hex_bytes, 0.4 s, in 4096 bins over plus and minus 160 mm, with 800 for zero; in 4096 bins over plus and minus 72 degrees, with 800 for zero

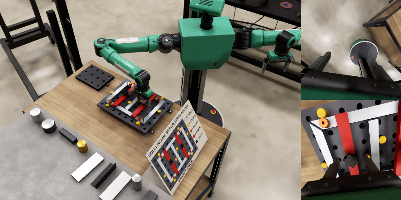R -75 1310 1189, 0 100 0, -78 0 62, 64. L 668 1080 1209, 0 100 0, -100 0 -5, 110. Base. Camera 1411, -2 74 68, 100 3 0

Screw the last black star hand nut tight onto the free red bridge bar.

7FE8018077FF804432C88800800800800800800000800800800
